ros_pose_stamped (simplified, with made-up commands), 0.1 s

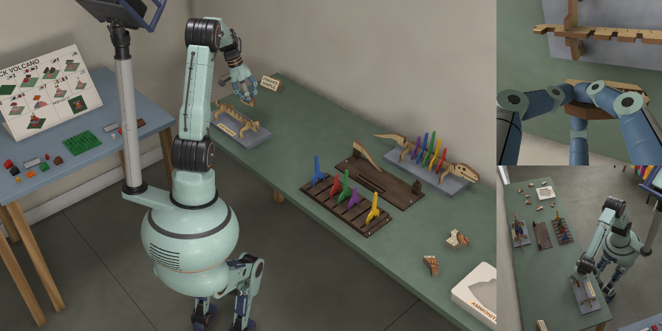R 451 41 134, -1 -32 -95, 82 54 -20, 10, tips 0 -13 144, 6 -2 145, -17 9 147. Base. Camera -1156 -811 1282, 68 37 -64, 44 -90 -5
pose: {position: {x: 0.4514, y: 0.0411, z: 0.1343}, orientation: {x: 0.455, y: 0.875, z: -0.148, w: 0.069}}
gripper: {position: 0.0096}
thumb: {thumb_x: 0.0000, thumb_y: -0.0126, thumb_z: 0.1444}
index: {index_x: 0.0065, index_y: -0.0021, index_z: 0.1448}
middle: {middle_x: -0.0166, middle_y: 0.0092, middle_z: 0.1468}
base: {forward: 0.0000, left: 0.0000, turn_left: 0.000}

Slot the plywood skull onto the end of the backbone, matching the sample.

pose: {position: {x: 0.4611, y: 0.0929, z: 0.1297}, orientation: {x: 0.455, y: 0.876, z: -0.145, w: 0.068}}
gripper: {position: 0.0005}
thumb: {thumb_x: 0.0000, thumb_y: -0.0082, thumb_z: 0.1419}
index: {index_x: -0.0065, index_y: 0.0008, index_z: 0.1389}
middle: {middle_x: -0.0024, middle_y: -0.0016, middle_z: 0.1388}
base: {forward: -0.0001, left: 0.0001, turn_left: 0.000}
